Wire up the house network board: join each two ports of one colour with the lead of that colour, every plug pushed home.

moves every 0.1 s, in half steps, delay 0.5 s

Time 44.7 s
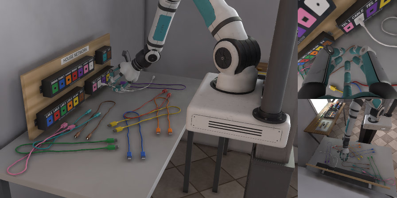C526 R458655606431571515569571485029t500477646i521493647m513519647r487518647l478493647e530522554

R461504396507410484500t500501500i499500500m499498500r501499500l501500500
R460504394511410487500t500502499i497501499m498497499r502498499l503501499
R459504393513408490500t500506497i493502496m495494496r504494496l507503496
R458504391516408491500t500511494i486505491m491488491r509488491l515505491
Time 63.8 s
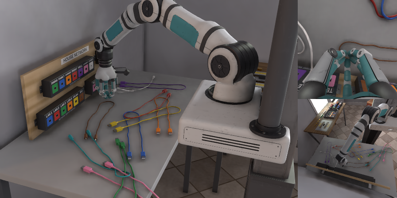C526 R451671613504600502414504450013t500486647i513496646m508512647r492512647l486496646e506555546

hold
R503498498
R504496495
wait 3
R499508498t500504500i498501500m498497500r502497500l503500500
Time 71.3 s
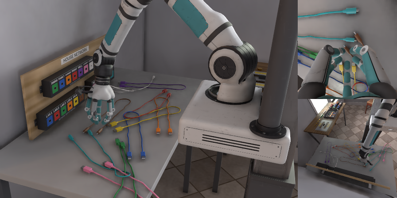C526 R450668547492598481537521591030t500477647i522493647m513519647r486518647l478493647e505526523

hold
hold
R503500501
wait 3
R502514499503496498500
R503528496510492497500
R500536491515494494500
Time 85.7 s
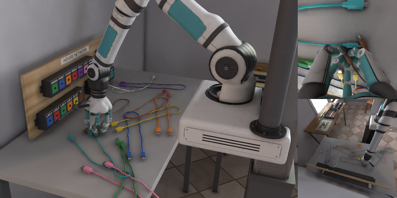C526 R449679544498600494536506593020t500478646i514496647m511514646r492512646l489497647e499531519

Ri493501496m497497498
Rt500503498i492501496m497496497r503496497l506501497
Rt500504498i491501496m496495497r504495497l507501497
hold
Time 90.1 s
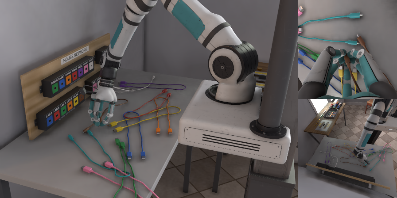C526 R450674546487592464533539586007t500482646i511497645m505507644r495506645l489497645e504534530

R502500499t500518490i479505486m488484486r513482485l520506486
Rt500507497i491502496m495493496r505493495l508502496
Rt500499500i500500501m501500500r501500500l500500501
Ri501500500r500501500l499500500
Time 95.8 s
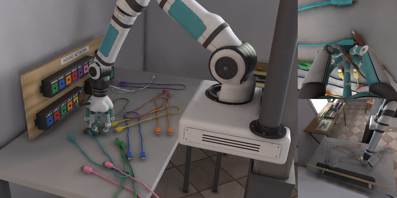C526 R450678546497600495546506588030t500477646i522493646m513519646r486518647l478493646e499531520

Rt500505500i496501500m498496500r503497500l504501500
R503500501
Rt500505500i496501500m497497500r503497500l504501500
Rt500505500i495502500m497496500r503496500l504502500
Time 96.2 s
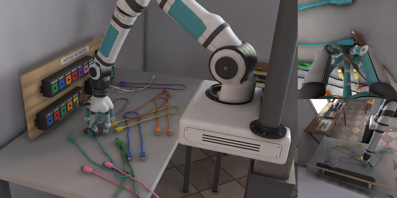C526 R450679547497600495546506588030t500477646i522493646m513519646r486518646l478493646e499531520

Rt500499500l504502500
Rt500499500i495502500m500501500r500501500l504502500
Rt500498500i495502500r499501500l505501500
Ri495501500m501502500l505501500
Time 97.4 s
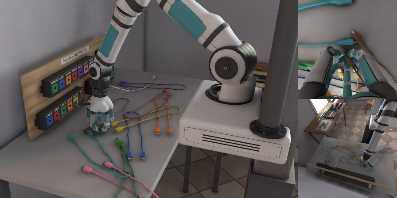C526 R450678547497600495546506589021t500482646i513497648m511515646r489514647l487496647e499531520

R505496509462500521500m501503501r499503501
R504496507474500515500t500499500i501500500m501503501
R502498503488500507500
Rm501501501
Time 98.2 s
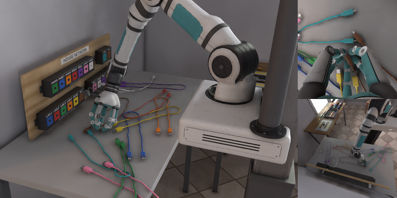C526 R450677548475584452539554575024t500480647i519494646m512516647r488516647l481493646e506540538

R504500503491500505500t500505500i496501500m497496500r503496500l504502500
R505502504i496501500r503496500
R504502503t500505500i496502500m496496500r503496500l504501500
R503500501t500500499i495502500m499501500r500501500l504501500
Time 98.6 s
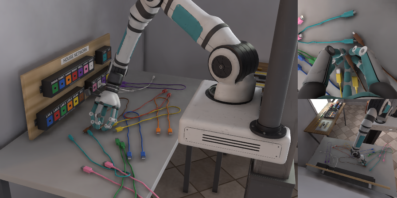C526 R450677548475584451539555574024t500480647i519494646m512516647r488516647l481493646e506540538

Rt500500499l504501500
R502500499i495501500m500502499l504501500
Ri499500500l505501500
R502492499t500504498i494502496m495495497r504496497l505502497
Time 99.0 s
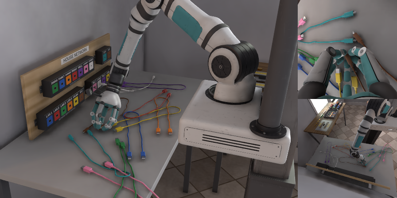C526 R451677549473581448538558572018t500483647i516495646m511513647r489513647l484495646e507542540

R502482499503500498500t500512494i483505489m489486491r511487491l516505490
R501474497505500497500t500518489i474508480m483478482r517479482l525508480
R500470496507500496500t500519488i472509478m483478480r517478481l527508478
R501472497508500498500t500516489m483479481r516480482
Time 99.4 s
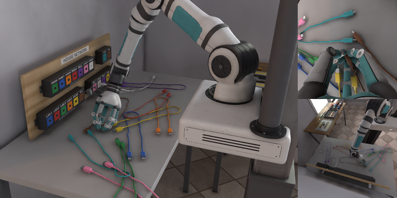C526 R451677549473581448538558572018t500482647i513496647m510512646r489513646l487496647e507542540

R502478499505500497500r516481483
R502486499t500515490
hold
hold
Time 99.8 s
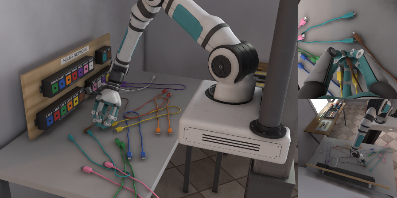C526 R451674549474583450539556573010t500487645i511496646m509509645r491510645l489496646e508537537

hold
R502502499517500493500
R501510497529500486500
R500526496523500487500
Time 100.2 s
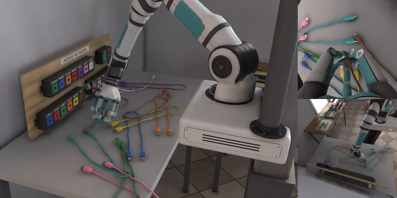C526 R451670549476585453540553575009t500487644i511497646m508509645r491509644l489496645e508534535

R499540498510500494500
R501530502
hold
hold
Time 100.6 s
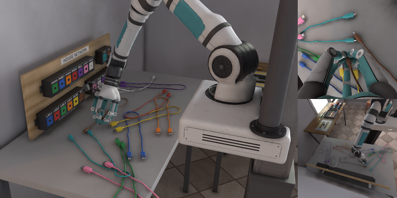C526 R451671549480590462542543580009t500487644i511497646m508509645r491509644l489496645e507532532

hold
Rt500511493i478507485m486484487r513486488l520506485
Rt500504498i492502496m495494496r505495497l507502496
Rt500499500i501500500m501500500r499500500l499500500
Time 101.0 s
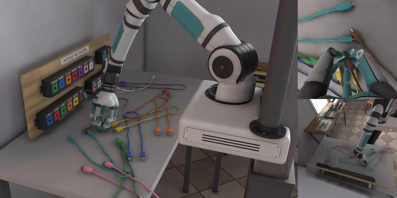C526 R451677549483593466543538582009t500487644i511497646m508509645r491509644l489496645e505535532

hold
Rt500500499m500500499r500501499
Rt500500499i500500499m500500499l500500499
Rt500497499i502499499m501502499r499502499l498499499
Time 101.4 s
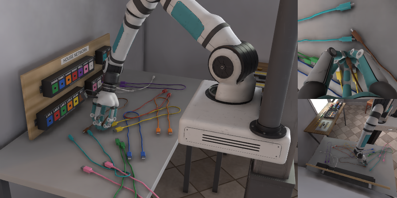C526 R451677549483593466543538582010t500487644i511496646m509510645r491510645l489496646e505535532

Rt500491501i509497500m504507500r496507501l491497500
Rt500485502i516495500m507512501r493512501l485495500
Rt500485502i515495501m508513501r492513502l485495501
Rt500489501i512496501m506510501r494510501l488496501
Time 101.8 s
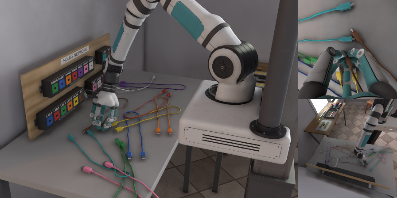C526 R451677549483593466543538582014t500485644i513496646m510511645r490511645l487496646e505535532

Rt500495501m504507501
R502500499m503506501r497506501
Rm503506502
Rm503506502r497506502
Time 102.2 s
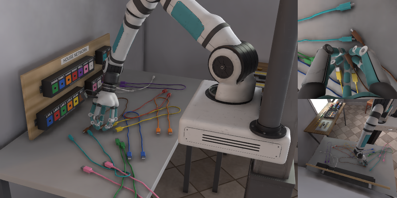C526 R451677549483593466543538582037t500472646i525492646m516520646r484520645l475492646e505535532

Rm503506502
Rr497506503
Rm503507503
Rm504507503r496507503
R502496499
R502488499
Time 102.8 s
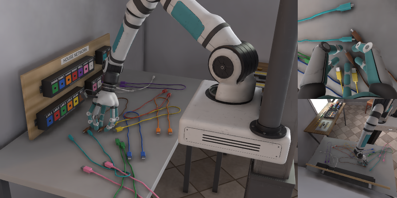C526 R451677549483593467543538582048t500467647i531490647m519525645r482525646l469490647e505535532

R502484499m503506502r497506502
R502480499m500501500r500501500
R503466498m498497499r502497499
R503454498m498495498r502495498
R503446501m498496499
R501450502r501498499
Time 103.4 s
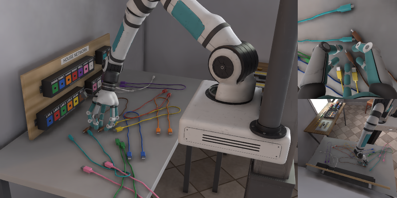C526 R451675549483593467543538582056t500467647i531490647m522530648r478530648l469490647e506533531

R502470499
R502490499
hold
hold
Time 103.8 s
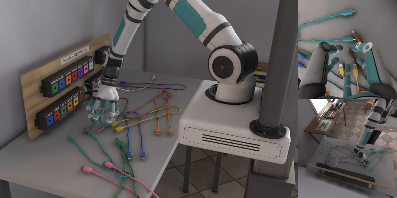C526 R451668549482593467543538582053t500467647i531490647m520528647r480528647l469490647e509527528

R503508501507500496500t500502500i498501500m499498500r501499500l502501500
R504516503516500491500t500505500i495502500m497495500r503496500l505502500
R503520501518500492500t500505500r505493500
R502520503518500492500t500505500i495501500m496495500r503496500l505501500
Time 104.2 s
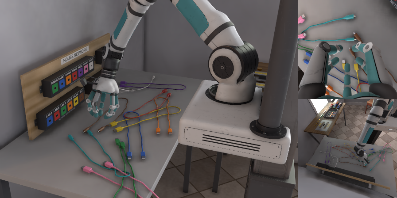C526 R451662549483593467543538582051t500467647i531490647m520527647r480527647l469490647e510525527

R504514503512500493500t500505500i494501500m496495500r503496500l505501500
R503508501507500496500t500505500i495501500r503496500l505501500
Rt500506498i492503497m495493497r505493497l508503497
R502500499502500499500t500501500i498501500m499499500r501499500l501501500
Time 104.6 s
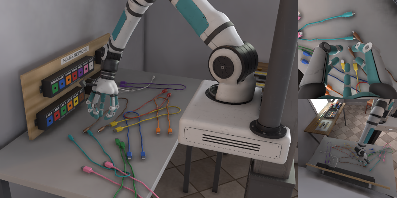C526 R451665550486595473544530585046t500470647i529491647m518525647r481525647l471491647e508525525

Rt500501500r500499500l501500500
Rt500499501m501502501r499501501
hold
hold
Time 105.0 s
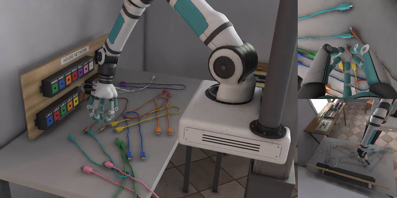C526 R451668550490598481545521587033t500476647i523492647m514519647r485520647l477492647e507526524

R503514505503504498500
R504530507507508496500
R499538498514508492500
R494534490519504489500
R496526489515500494500
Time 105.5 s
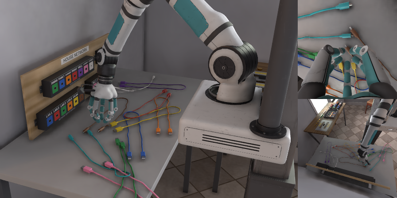C526 R451668550491598482545521587030t500477647i522493647m513519647r486518646l479493646e507526524

R497518495508500498500
R502510499503500498500
R503506501
hold
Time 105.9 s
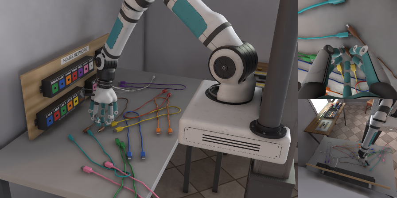C526 R451675551494599489550512586030t500477647i522493647m513519647r486518646l479493646e502530523

hold
Ri498501499m499499500r501499500l501501500
R503500501i494502500m498496500r503497500l504502500
hold
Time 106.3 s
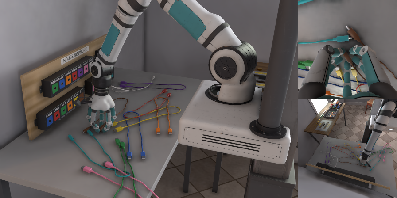C526 R451678550497600495550506586030t500477647i522493647m513518647r486518646l479493646e500531522

Rm497496500r503497500l504501500
Ri494502500m497496500r503496500l505501500
Ri494502499l504501500
Ri494502499m497496500r503496500l505502500
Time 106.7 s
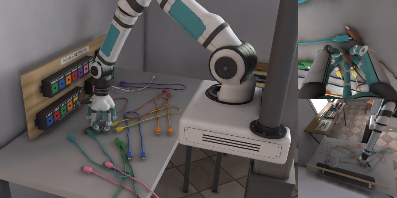C526 R451679550497600495550506586028t500477647i520493647m513517646r487517646l479493646e500531522

Ri494502500m500501500r500501500l505502500
Ri499500500m500501500r500501500l503501500
Rt500504498i495502497m497496497r503496497l504501497
R504502500498500501500t500506497i494502495m495493496r505493496l506502495
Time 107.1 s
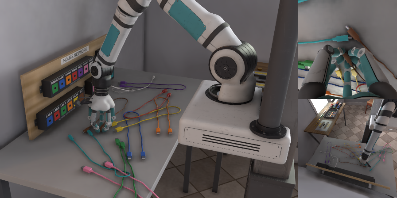C526 R451679550497600495550506586022t500476647i514496647m510513647r490514647l484495647e500531522

R505500502486500508500t500502500i497501499m498497499r502497499l502501499
R507496505470500517500t500498501i500499501m501502501r499501501l499500501
R508494510463500523500i501499501r498503501
R506494510461500524500t500498500i501499501m502503501r498503501l499499501
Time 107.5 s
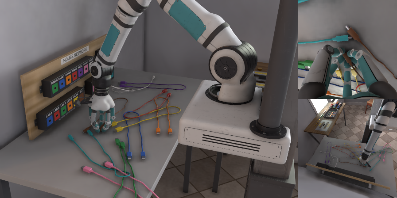C526 R451678550497600495550506586022t500477647i512497647m510513647r490514647l486496647e500531522

R505496509461500524500l499499500
R505496509461500524500i501500500
R506498506473500517500t500501500m501502501r499502501
R504498503t500502500m501501500
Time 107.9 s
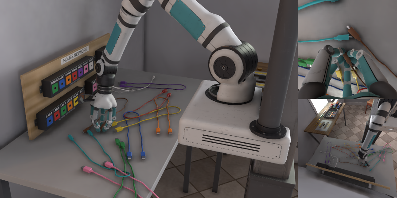C526 R451678550487597477549526583021t500476647i512496648m509512646r490513646l485496647e504533529

Rt500503500
Rr499502500
hold
R502500499497500502500t500504500i494501499m497497500r503497500l505501500
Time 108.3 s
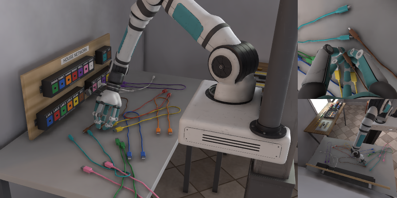C526 R452677552473584454542554573024t500475647i513496648m511514647r489514647l484495647e508539539

R504500503491500505500t500506500i493502499m496496500r503496500l507502499
R503500505491500505500t500506500i493502499m496496500
R503502505t500505497i492502495m496495497r504496497l508502496
Rt500513492i481505486m490487489r511488489l519505487
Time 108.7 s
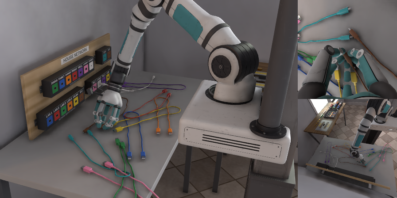C526 R452677552473584453542554573024t500478647i514496648m511515647r489515647l484495647e508540539

Rt500520487i472508477m485480481r517480481l528508478
Rt500520488i469509475m484479480r518479481l531508476
Rt500515490i469508475m488481484r512483486l531506476
R502494499i471508477m488483485r511484487l530501479
